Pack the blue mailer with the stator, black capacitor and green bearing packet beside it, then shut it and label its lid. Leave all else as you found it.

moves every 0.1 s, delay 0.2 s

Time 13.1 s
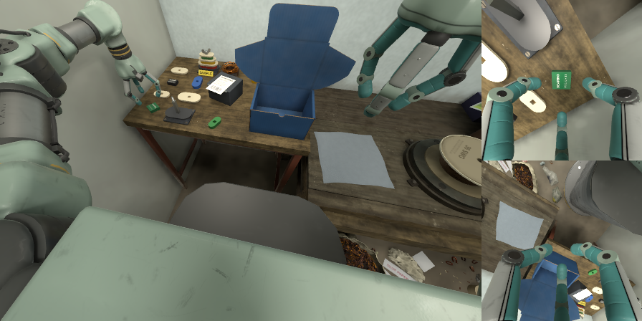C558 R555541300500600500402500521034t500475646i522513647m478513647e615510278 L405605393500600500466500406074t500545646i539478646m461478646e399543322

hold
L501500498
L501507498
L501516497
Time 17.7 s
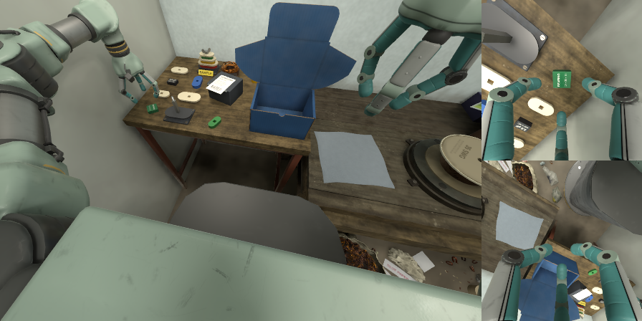C558 R555541300500600500402500521034t500475646i522513647m478513647e615509278 L406604390500600500442500418073t500545647i538477646m462477647e397543320

hold
L501507498
L502517498
L502525498
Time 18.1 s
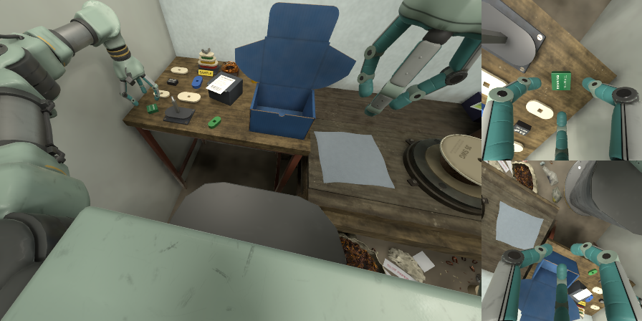C558 R555541300500600500402500521034t500475646i522513647m478513647e615509278 L405606390500600500442500419074t500545647i539478646m461478647e396544320

L502525498
L501522498
L501518498
L501511498
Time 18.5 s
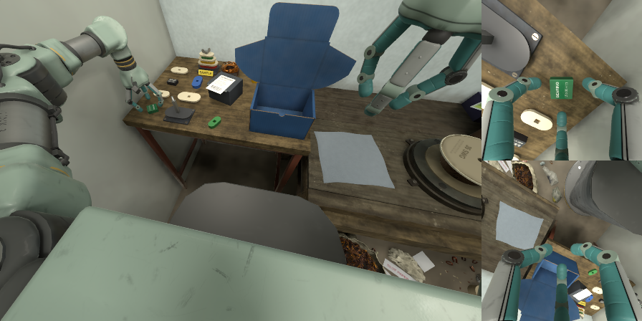C558 R555541300500600500402500521034t500475646i522513647m478513647e615509278 L406615390500600500442500419074t500545647i539478646m461478647e396549320

hold
L501499499
hold
hold
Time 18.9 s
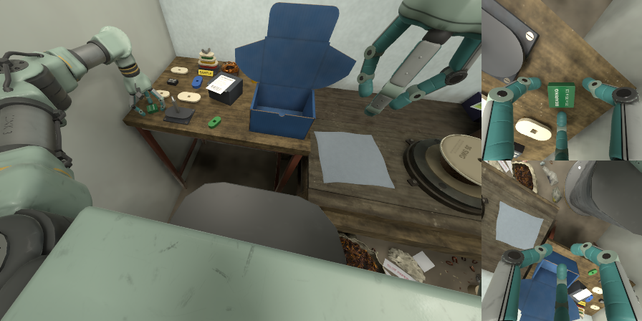C558 R555541300500600500402500521034t500475646i522513647m478513647e615509278 L406619390500600500442500419074t500545647i539478646m461478647e396551320

Lt500496500i496502500m504502500
Lt500488500i490506500m510506500
Lt500488500i490506500m510506500
Lt500488500i490506500m511506500
Lt500488500i489506500m511506500
Lt500488500i490506500m511506500
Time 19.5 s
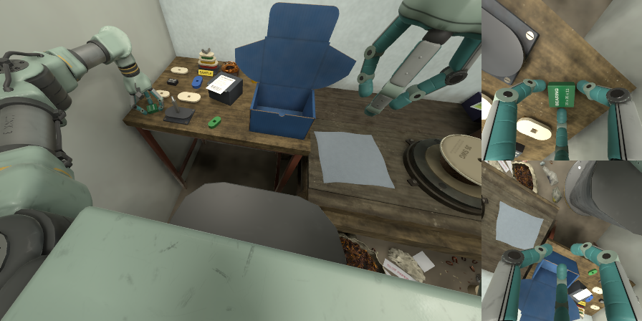C558 R555541300500600500402500521034t500475646i522513647m478513647e615509278 L406618390500600500442500419054t500534647i531483647m470483647e396551320

Lt500499499i499501499m505503499
Lt500495497i493506496m505503497
Lt500490495i487509493m511507494
Lt500487495i484510493m512507494
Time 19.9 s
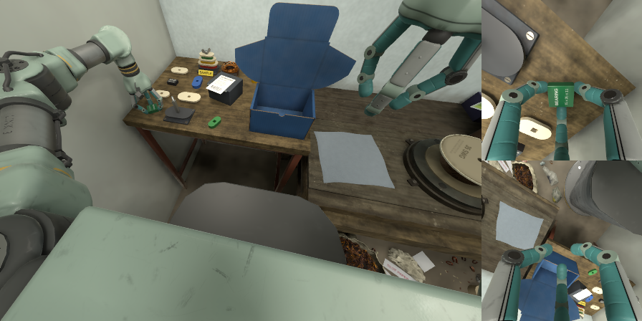C558 R555541300500600500402500521034t500475646i522513647m478513647e615509278 L406618390500600500442500419045t500531647i528484647m476486647e396551320

L501495498t500487495m513507494
L501481498i485511494
L501465498
L501450499e504475501
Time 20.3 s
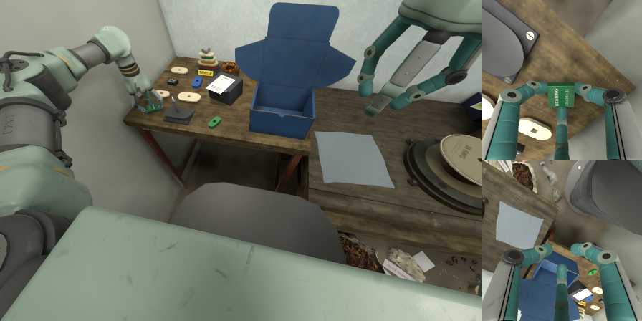C558 R555541300500600500402500521034t500475646i522513647m478513647e615509278 L406617390500600500442500419042t500529646i527484646m477486646e396550320

L502443498500501500500
L508441498500504501500
L519445496500508501500
L539458495500517502500
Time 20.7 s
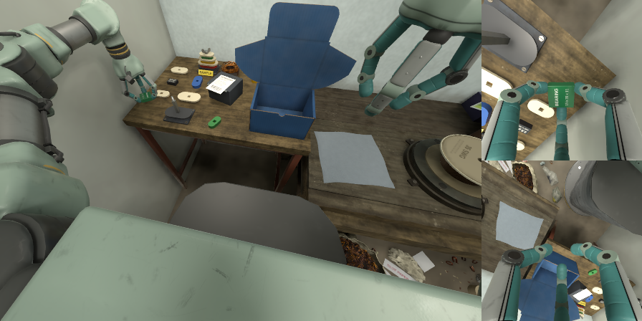C558 R555541300500600500402500521034t500475646i522513647m478513647e615509278 L406601390500600500441500419042t500529646i527484646m477486646e396543320

L556472493499525502500
L568485492499531502500
L570492492499534502500
L568494492499534502500
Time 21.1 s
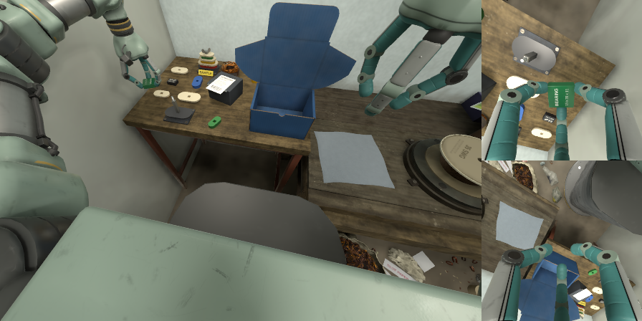C558 R555541300500600500402500521034t500475646i522513647m478513647e615509278 L423587388498600500421498438042t500529646i527484646m477486646e401534322

L565495492499534502500i485512494m512507495
L563495491499534502500
L562496492499534502500
L561495492499534502500
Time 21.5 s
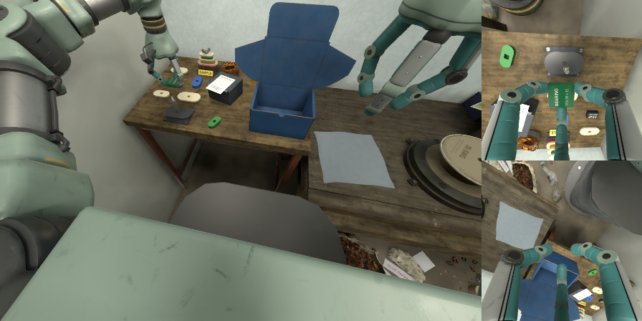C558 R555541300500600500402500521034t500475646i522513647m478513647e615509278 L444586386495600500404496471042t500529646i527484646m477486646e408534325

L560495493499534502500
L560495492499534502500
L559496492499534502500
L560495492500534502500
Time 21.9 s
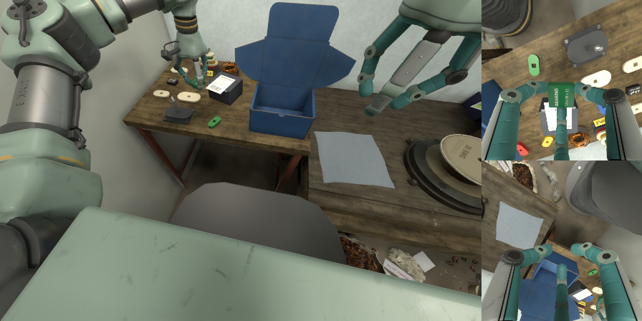C558 R555541300500600500402500521034t500475646i522513647m478513647e615509278 L466585384493600501401493514042t500529646i527484646m477486646e420533331

L560495493500534502500
L562495492500534502500i485513493
L563495492499534502500
L565495491499534502500
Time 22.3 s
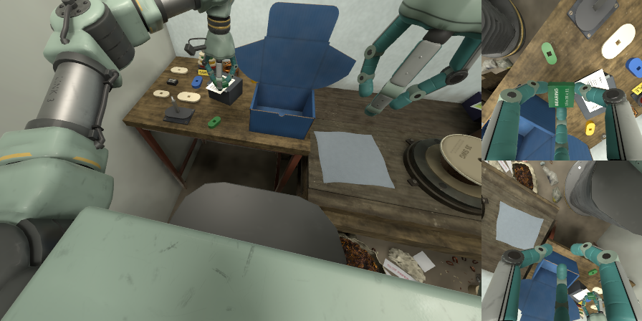C558 R555541300500600500402500521034t500475646i522513647m478513647e615509278 L490583381491599504419490558042t500529646i527484646m477486646e440534335

L566495492500533502500
L566497491500532502500
L562501492500529502500
L547509493500522502500
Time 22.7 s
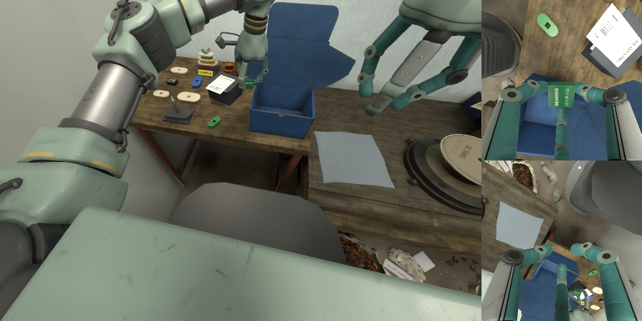C558 R555541300500600500402500521034t500475646i522513647m478513647e615509278 L511582379491599507446489583042t500530646i527485646m477486646e456535336

L530515495500514501500
L512514497500507500500m511507496
hold
L499500499
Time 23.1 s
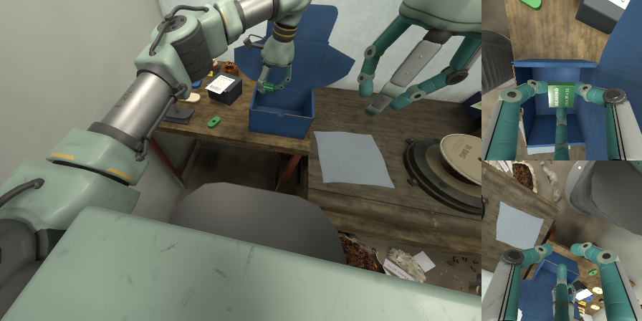C558 R555541300500600500402500521034t500475646i522513647m478513647e614509278 L527587377490599508470489595042t500530646i527485646m477486646e475540333

hold
hold
hold
hold
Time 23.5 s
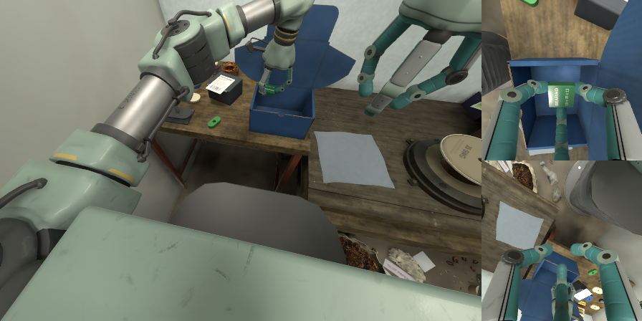C558 R555541300500600500402500521034t500475646i522513647m478513647e615509278 L528587377491599509471489595042t500530646i527485646m477486646e475540333

L497499499t501487496m510506496
L496499499
hold
hold
hold
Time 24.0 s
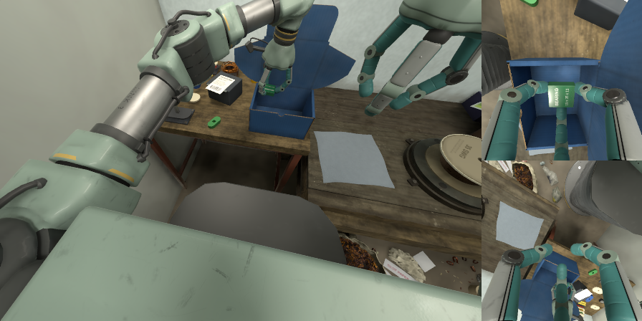C558 R555541300500600500402500521034t500475646i522513647m478513647e615509278 L527587377491599509470489595043t500530646i527485646m477486646e475541333

L498513499
L498528500
L498543500
L498546500
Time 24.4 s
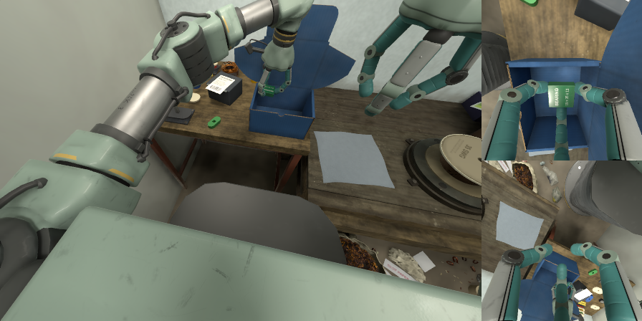C558 R555541300500600500402500521034t500475646i522513647m478513647e615509278 L527592377491599509471489595043t500530646i527485646m477486646e474544333

L498545499t501487495m509506496
L499540498
L499531498e500519498
L499522498
